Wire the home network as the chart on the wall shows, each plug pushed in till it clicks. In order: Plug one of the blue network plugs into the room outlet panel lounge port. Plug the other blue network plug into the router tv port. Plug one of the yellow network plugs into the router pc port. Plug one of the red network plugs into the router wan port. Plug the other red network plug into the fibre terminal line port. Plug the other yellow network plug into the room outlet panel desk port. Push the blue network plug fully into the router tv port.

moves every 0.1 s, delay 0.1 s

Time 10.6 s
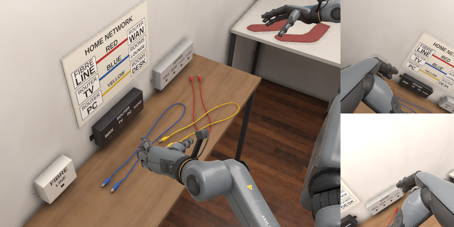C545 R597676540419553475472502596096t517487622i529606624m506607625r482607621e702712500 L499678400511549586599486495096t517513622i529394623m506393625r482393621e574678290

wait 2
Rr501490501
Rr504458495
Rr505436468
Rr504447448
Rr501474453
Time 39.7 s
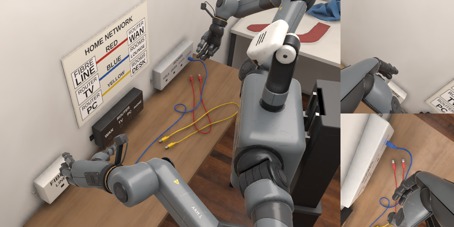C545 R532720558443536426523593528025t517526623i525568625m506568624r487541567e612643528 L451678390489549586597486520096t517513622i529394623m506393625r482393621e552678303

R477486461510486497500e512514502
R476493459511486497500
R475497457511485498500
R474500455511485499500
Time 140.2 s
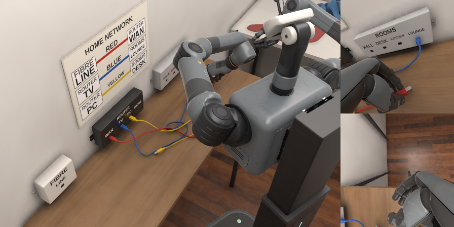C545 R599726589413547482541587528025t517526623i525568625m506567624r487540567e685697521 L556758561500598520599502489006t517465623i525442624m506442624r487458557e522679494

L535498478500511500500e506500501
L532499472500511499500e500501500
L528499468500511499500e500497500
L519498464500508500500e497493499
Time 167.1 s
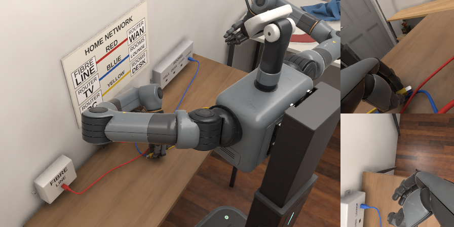C545 R568726594417547470536587534025t517526623i525568625m506567624r487540567e663697539 L487765461483598488449501586011t517466623i525439625m506439624r487459564e452683421

Lt500504500i500497500m500497500
Lt500501500i500499500m500499500
Lm500501500
L500501500i500501500
L500503500t500498500i500503500m500503500
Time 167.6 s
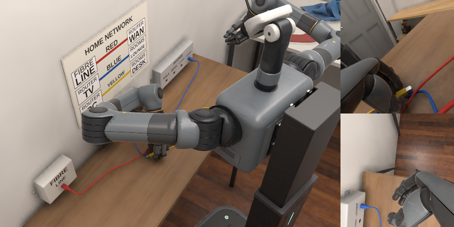C545 R568726594417547470536587534025t517526623i525568625m506567624r487540567e663697539 L487765461483598488449501586019t517471623i525435625m506436624r487459567e452683421

Lt500496500i500505500m500505500
Lt500496500i500505500
L499502501500499500500t500496500i499505500m500504500
L499502501t500496500i499505500m500504500
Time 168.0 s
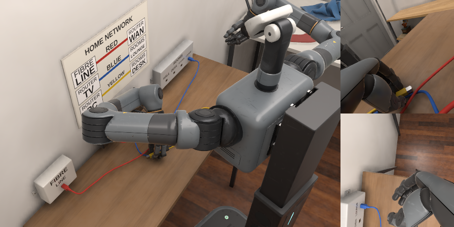C545 R568726594417547470536587534025t517526623i525568625m506567624r487540567e663697539 L487765461483598488449502586011t517467623i525440625m506440624r487459567e452683421

Lt500496500i500501500m500504501
Lt500501500m500504501
Lt500494498i500506498m500502499r500500499
Lt501483495i499511497m500506497r500500497
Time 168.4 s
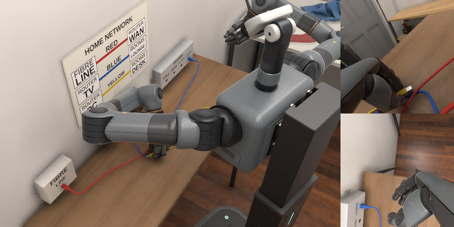C545 R568726594417546470536587534025t517526623i525568625m506567624r487540567e663697539 L487765461483598488449502586009t517467624i525441625m506443625r487459567e452683421

Lt503474491i499515495m500510495
Lt503473489i499515494m500511495r500500497
Li499516494r500500497
Lt503474489r500500497
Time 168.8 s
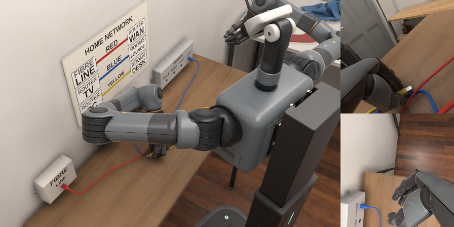C545 R568726594417546470536587534025t517526623i525568625m506567624r487540567e663697539 L487765461483598488449502586005t516465623i524442625m506443624r487459563e452683421

Lr500500497
Lr500500497
L500501500
L501496499r500499497
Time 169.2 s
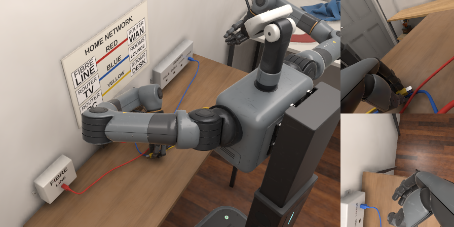C545 R568726594417547470536587534025t517526623i525568625m506567624r487540567e663697539 L487765461483598488449502586005t516465623i524442625m506443624r487459560e452683421

L502490499
L503482498t504477491i499515494r500499498
L505477498t503481493i499513495m500508496r500499498
L509472499
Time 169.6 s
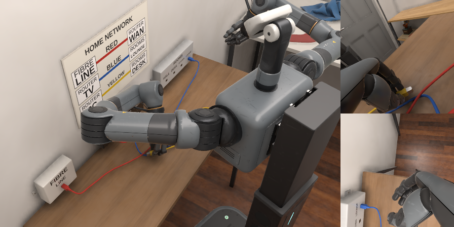C545 R568726594417547470536587534025t517526623i525568625m506567624r487540567e663697539 L488758460483598488449502586005t516465623i524443625m506443624r487458557e452680419

L510468500r500499499
L512469503501502501500
L514472507503503502500t503479492i499514495m500510496
L515480513506505503500t503480493i499513495m500509496e501489512
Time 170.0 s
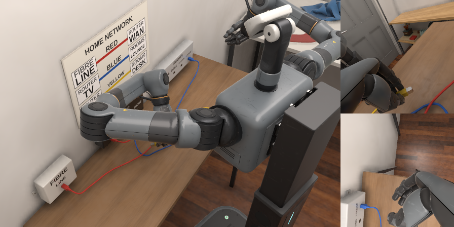C545 R568726594417547470536587534025t517526623i525568625m506567624r487540567e663697539 L493745462481598491451499587005t516465623i524443625m506443624r486457556e453675419

L515487518509507504500t503481493e502488517
L515494522512508505500e502492519
L514498525514509505500t503480492
L514500526515510505500t504477491i499514495m500510495
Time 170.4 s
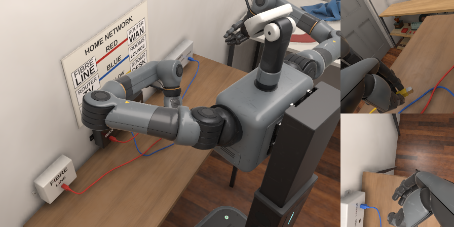C545 R568726594417547470536587534025t517526623i525568625m506567624r487540567e663697539 L499741472474596510462480590006t516465623i524443625m506443625r486457556e454672427

L514500526515511505500t504475490i499515494m500512494
L514499525515511504500t504474489i499516494
L514500525516510503500
L514500526516510503500t504477491i499515494m500510495
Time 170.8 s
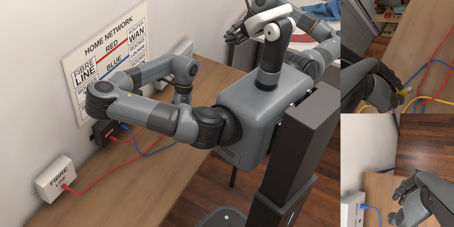C545 R568726594417547470536587534025t517526623i525568625m506567624r487540567e663697539 L505741484472589536479458588005t516464623i524443626m506443624r486457556e455670435

L513500525516510502500t504475490m500511494
L513500526516511501500t504474489i499516493m500512494
L513500526516511501500
L513500526516510501500i499516494
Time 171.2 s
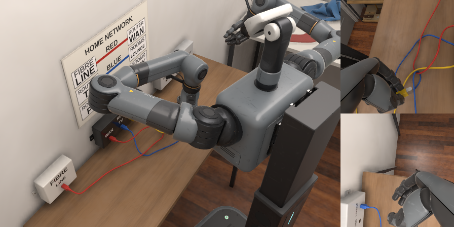C545 R568726594417547470536587534025t517526623i525568625m506567624r487540567e663697539 L511741497477577559493438578005t515465623i524443625m506443624r486457556e457670440

L513500526516510500500
L512500526516511499500
L512501525516511498500e501501502
L512501525516510498500
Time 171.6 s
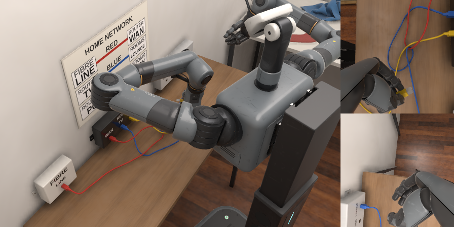C545 R568726594417547470536587534025t517526623i525568625m506567624r487540567e663697539 L517741509489561579503421561005t515465623i524443626m506443624r486457556e457671443

L512501526515510498500
L512501527515511497500
L511501527515511496500
L511501527516510495500
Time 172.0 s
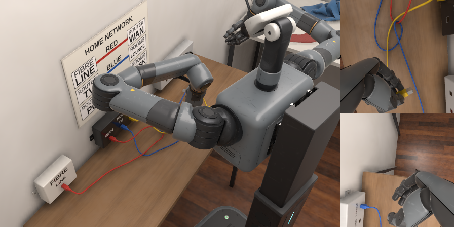C545 R568726594417547470536587534025t517526623i525568625m506567624r487540567e663697539 L523741521504541591508409541005t515465623i524443626m506443624r486457556e457674444

L511501527515510495500
L511501527515511494500
L511502527515511494500e498514498
L510503527514510494500
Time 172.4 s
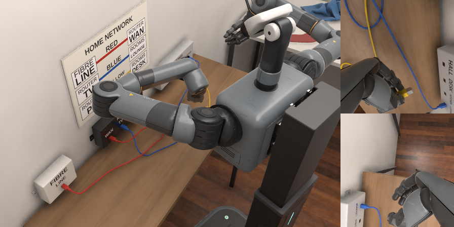C545 R568726594417547470536587534025t517526623i525568625m506567624r487540567e663697539 L529741534521519596505402518005t515465623i524443626m506443624r486457556e457681444

L509505526512509494500
L506512525509507494500
L504519521506505496500
L501523517504503498500
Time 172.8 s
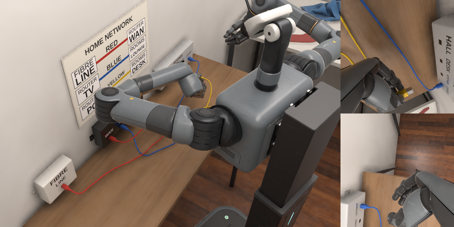C545 R568726594417547470536587534025t517526623i525568625m506567624r487540567e663697539 L533745544533504594498400504005t515465623i524443626m506443624r486457556e458689447

L499524514t505474489e505517508
L499519510e505511508
L499512505e503505505
L499507502t505477491i499515494m500510495
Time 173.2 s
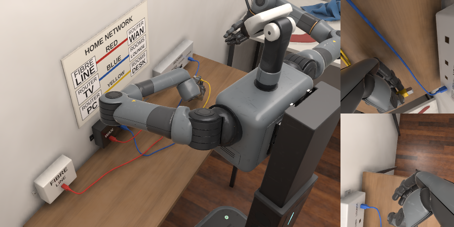C545 R568726594417547470536587534025t517526623i525568625m506567624r487540567e663697539 L533753549534502594498400503005t516464623i524443626m506443624r486457556e459695450

Lt504481493i499512495m500508496
hold
hold
hold
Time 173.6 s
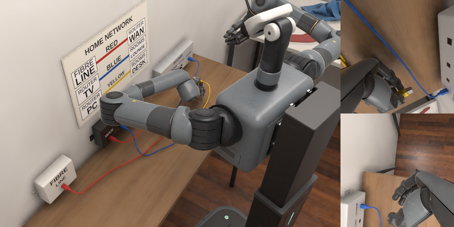C545 R568726594417547470536587534025t517526623i525568625m506567624r487540567e663697539 L532753549534502594498400503005t516465623i524443625m506443624r486457556e460695450

L493500503499500499500
L486501507498501499500
L479502511497502499500
L476503513496503498500
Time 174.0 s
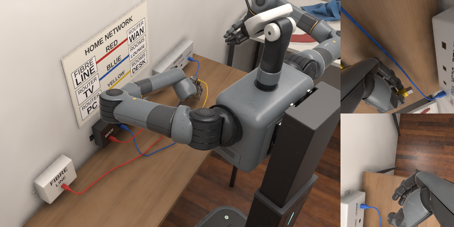C545 R568726594417547470536587534025t517526623i525568625m506567624r487540567e663697539 L527754552535504594497400506005t516465623i524442625m506443624r486457556e459690451

L479502512496503498500e507463514
L485502509497503499500t504480493i499514495m500509496e509464514
L486501508498502499500t504479492m500510495e509474512
L482499510t503481493i499513495m500508496e500497499
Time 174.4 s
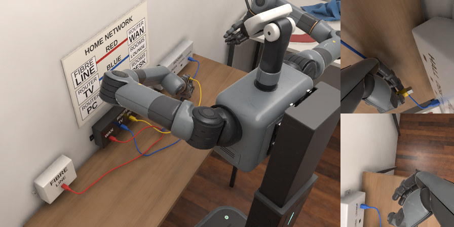C545 R568726594417547470536587534025t517526623i525568625m506567624r487540567e663697539 L520755556539508592495401511005t516465623i524443626m506443624r486457556e463676456

L481499511t503479493m500509496
L484501508
L487500505500500500500t503481493
L492500504t503480493
